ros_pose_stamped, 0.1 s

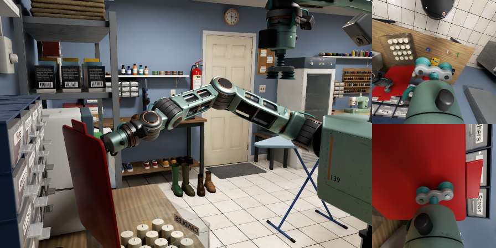R 838 -181 376, 91 31 -28, 26 9 96, 40. L 456 53 567, 0 0 -100, 0 100 0, 40. Camera 863 557 583, -36 -92 -18, -93 36 0
right_pose: {position: {x: 0.8382, y: -0.1813, z: 0.3763}, orientation: {x: 0.464, y: 0.650, z: 0.490, w: 0.349}}
right_gripper: {position: 0.0400}
left_pose: {position: {x: 0.4562, y: 0.0529, z: 0.5666}, orientation: {x: 0.000, y: 1.000, z: 0.001, w: 0.001}}
left_gripper: {position: 0.0400}

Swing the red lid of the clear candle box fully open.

right_pose: {position: {x: 0.8545, y: -0.1759, z: 0.3751}, orientation: {x: 0.457, y: 0.637, z: 0.507, w: 0.359}}
left_pose: {position: {x: 0.4559, y: 0.0528, z: 0.5667}, orientation: {x: 0.000, y: 1.000, z: 0.000, w: 0.000}}
